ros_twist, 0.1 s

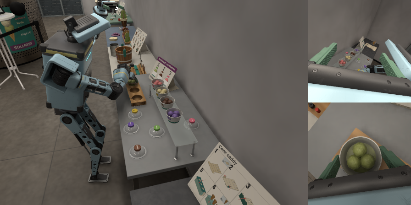R 386 252 66, 28 48 -83, 87 -49 1, 97. L 299 328 652, 56 -82 -8, -82 -57 10, 110. Base. Camera 491 -1304 915, 5 82 -58, 100 -6 0

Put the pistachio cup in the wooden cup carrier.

right_twist: {linear: {x: 0.000, y: 0.000, z: 0.000}, angular: {x: 0.00, y: 0.00, z: 0.00}}
right_gripper: {position: 0.093}
left_twist: {linear: {x: 0.000, y: 0.000, z: 0.000}, angular: {x: 0.00, y: 0.00, z: 0.00}}
left_gripper: {position: 0.110}
cmd_vel: {linear: {x: 0.000, y: 0.000}, angular: {z: 0.00}}
